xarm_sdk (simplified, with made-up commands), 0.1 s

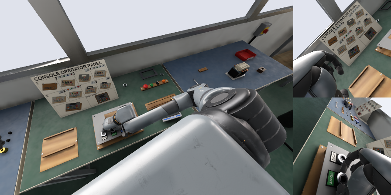R 376 35 56, 1 1 -100, 50 87 1, 12, tips 17 27 108, 26 67 109, 6 44 69, -13 41 60. L 420 394 291, 0 0 -100, -91 42 0, 19, tips 18 -21 108, 26 -70 109, 6 -44 75, -13 -40 67. Base. Head -33 57. Camera 109 -37 715, 45 -29 -84, -54 -84 0
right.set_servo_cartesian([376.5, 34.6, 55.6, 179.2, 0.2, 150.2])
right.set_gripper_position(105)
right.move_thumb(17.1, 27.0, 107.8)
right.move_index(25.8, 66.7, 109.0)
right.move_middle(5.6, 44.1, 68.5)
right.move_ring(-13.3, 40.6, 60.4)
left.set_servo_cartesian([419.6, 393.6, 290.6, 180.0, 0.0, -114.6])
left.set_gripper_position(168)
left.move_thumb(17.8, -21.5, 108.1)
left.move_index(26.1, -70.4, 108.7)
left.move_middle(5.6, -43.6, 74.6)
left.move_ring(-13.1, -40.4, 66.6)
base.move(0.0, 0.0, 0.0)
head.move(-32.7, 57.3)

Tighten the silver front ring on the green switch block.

right.set_servo_cartesian([376.5, 34.7, 55.5, 179.2, 0.2, 147.2])
right.set_gripper_position(0)
right.move_thumb(20.2, 50.0, 95.8)
right.move_index(23.8, 44.7, 96.0)
right.move_middle(5.6, 44.1, 65.5)
right.move_ring(-13.3, 41.6, 57.4)
left.set_servo_cartesian([419.7, 393.5, 290.6, 180.0, 0.0, -114.6])
left.set_gripper_position(172)
left.move_thumb(18.3, -21.6, 108.1)
left.move_index(26.2, -70.3, 108.7)
left.move_middle(5.6, -44.0, 74.3)
left.move_ring(-13.2, -40.4, 66.7)
base.move(0.0, -0.1, 0.0)
head.move(-32.6, 57.3)
